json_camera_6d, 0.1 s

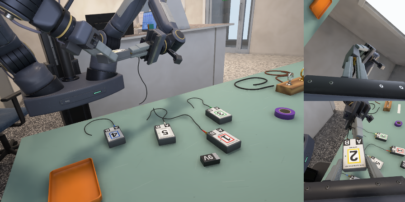R -131 -129 534, 56 33 76, 75 20 -63, 54. L -61 -152 585, -66 36 -66, 29 -68 -67, 7. Camera 362, -9 -91 -40
{"right": {"position": [-0.131, -0.129, 0.534], "rotation": [0.364, -0.922, 0.135, 0.748, 0.203, -0.632], "gripper": 0.054}, "left": {"position": [-0.061, -0.152, 0.585], "rotation": [0.693, 0.635, -0.342, 0.294, -0.682, -0.670], "gripper": 0.007}}

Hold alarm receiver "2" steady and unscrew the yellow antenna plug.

{"right": {"position": [-0.131, -0.129, 0.533], "rotation": [0.369, -0.920, 0.134, 0.745, 0.206, -0.635], "gripper": 0.045}, "left": {"position": [-0.060, -0.153, 0.586], "rotation": [0.693, 0.634, -0.343, 0.293, -0.683, -0.669], "gripper": 0.000}}
